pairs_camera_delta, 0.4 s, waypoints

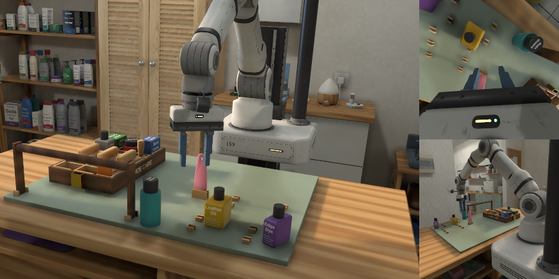R -33 46 955, -5 96 27, -97 2 -25, 43. Base. Camera 440, 5 -96 -27

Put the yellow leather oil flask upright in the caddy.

position x=+55 y=+33 z=-54 rotation rx=+0.3 ry=-9.6 rz=-2.8
